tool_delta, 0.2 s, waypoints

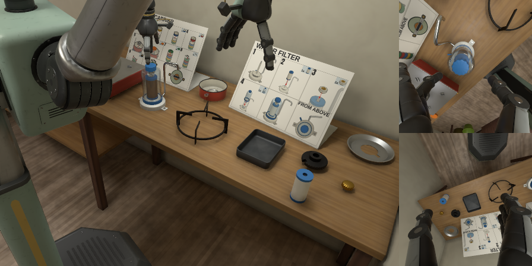R 128 319 759, 0 100 0, -64 0 77, 126, tips 0 -75 145, 23 74 147, 0 74 147, -23 74 147. L -177 531 1212, 1 100 0, 2 0 -100, 88, tips 0 54 145, 23 -103 129, 0 -52 147, -23 -103 129. Base. Camera 1550, 2 60 80, 100 -4 0

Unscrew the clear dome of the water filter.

R500501500500500500500 L500495500500500501496t500497500i500500500m500503500r500500500 B500500499
